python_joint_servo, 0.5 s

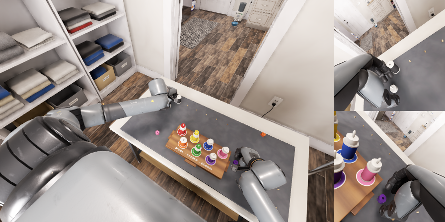R joints 3 36 -45 111 3 -57 42, 476 -118 55, 0 0 -100, 97 26 0, 38, tips 16 20 124, 26 74 125, 6 74 125, -13 40 67. L joints 10 54 -34 102 22 -54 51, 572 320 102, 0 0 -100, -99 -12 0, 40, tips 17 -19 124, 26 -75 125, 6 -75 125, -13 -40 67. Torso joints 777. Camera 112 42 724, 50 34 -80, 55 -83 0
right.servo_j([0.046, 0.620, -0.787, 1.937, 0.047, -0.993, 0.731])
right.gripper.move(0.038)
right.move_thumb(0.016, 0.020, 0.124)
right.move_index(0.026, 0.074, 0.125)
right.move_middle(0.006, 0.074, 0.125)
right.move_ring(-0.013, 0.040, 0.067)
left.servo_j([0.181, 0.936, -0.587, 1.785, 0.387, -0.939, 0.891])
left.gripper.move(0.040)
left.move_thumb(0.017, -0.019, 0.124)
left.move_index(0.026, -0.075, 0.125)
left.move_middle(0.006, -0.075, 0.125)
left.move_ring(-0.013, -0.040, 0.067)
torso.move(0.777)

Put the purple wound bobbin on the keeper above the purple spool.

right.move_thumb(0.016, 0.019, 0.124)
right.move_ring(-0.013, 0.040, 0.066)
left.servo_j([0.236, 0.826, -0.598, 1.548, 0.304, -0.881, 0.954])
left.move_index(0.026, -0.074, 0.125)
left.move_middle(0.006, -0.074, 0.125)
left.move_ring(-0.013, -0.040, 0.066)
